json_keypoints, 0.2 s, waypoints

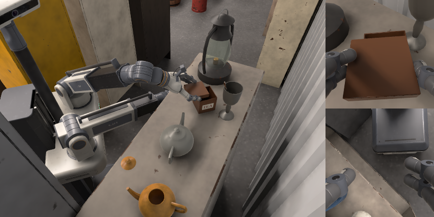R 445 -70 958, -45 -12 -88, -3 99 -12, 59, tips 0 -39 146, 12 37 147, -12 37 147. L 588 -259 1405, 82 0 -58, -7 -99 -11, 71, tips 0 48 145, 12 -36 146, -12 -45 147. Camera 300 -900 2069, 15 65 -74, 96 -27 -4
{"right": {"points": [499.2, -55.6, 1063.7, 445.8, -109.1, 962.4, 443.5, -30.5, 953.1], "thumb": [0.0, -38.9, 145.6], "index": [11.5, 37.4, 146.5], "middle": [-11.5, 37.4, 146.5]}, "left": {"points": [490.1, -259.8, 1474.2, 585.0, -304.4, 1400.1, 591.3, -214.0, 1409.8], "thumb": [0.0, 47.9, 145.4], "index": [11.5, -35.9, 146.4], "middle": [-11.5, -44.9, 146.6]}}

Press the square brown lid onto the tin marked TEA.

{"right": {"points": [497.7, -55.4, 1064.5, 446.0, -109.2, 962.4, 443.6, -30.0, 953.1], "thumb": [0.0, -39.1, 145.6], "index": [11.5, 38.3, 146.5], "middle": [-11.5, 38.3, 146.5]}, "left": {"points": [489.5, -259.5, 1474.1, 584.8, -296.4, 1401.0, 590.3, -222.1, 1408.9], "thumb": [0.0, 43.5, 145.5], "index": [11.5, -36.2, 146.4], "middle": [-11.5, -37.6, 146.8]}}
